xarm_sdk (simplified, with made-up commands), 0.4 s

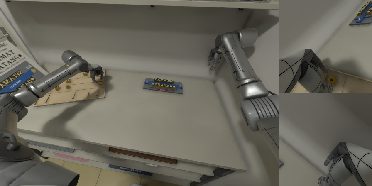R 882 -195 967, 0 0 -100, 98 22 0, 21, tips 14 25 134, 16 77 135, 7 47 80, -11 43 71. L 663 499 849, 0 0 -100, -97 24 0, 19, tips 15 -26 134, 17 -74 135, 7 -47 80, -10 -44 71. Base. Head 18 45. Camera 134 28 1371, 67 22 -71, 31 -95 0
right.set_servo_cartesian([882.3, -195.5, 966.5, -179.9, 0.0, 102.8])
right.set_gripper_position(170)
right.move_thumb(14.4, 24.9, 133.9)
right.move_index(16.1, 77.1, 135.5)
right.move_middle(7.2, 46.7, 80.3)
right.move_ring(-10.7, 43.3, 71.3)
left.set_servo_cartesian([662.5, 499.5, 849.0, -179.9, 0.0, -103.8])
left.set_gripper_position(152)
left.move_thumb(14.5, -25.8, 133.9)
left.move_index(16.6, -73.8, 135.4)
left.move_middle(7.0, -47.3, 80.3)
left.move_ring(-10.5, -43.5, 71.4)
base.move(0.0, 0.0, 0.0)
head.move(18.1, 45.0)

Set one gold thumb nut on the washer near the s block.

right.set_servo_cartesian([882.1, -195.5, 966.8, -179.9, 0.0, 102.8])
right.set_gripper_position(169)
right.move_thumb(14.5, 24.3, 134.0)
right.move_index(16.1, 77.5, 135.5)
right.move_middle(7.1, 46.7, 80.4)
right.move_ring(-10.7, 43.6, 70.5)
left.set_servo_cartesian([662.6, 498.6, 846.6, -180.0, 0.1, -103.7])
left.set_gripper_position(148)
left.move_thumb(14.8, -26.1, 133.9)
left.move_index(16.3, -74.7, 135.4)
left.move_middle(6.0, -47.3, 80.4)
left.move_ring(-10.4, -43.5, 71.5)
base.move(0.0, -0.1, 0.0)
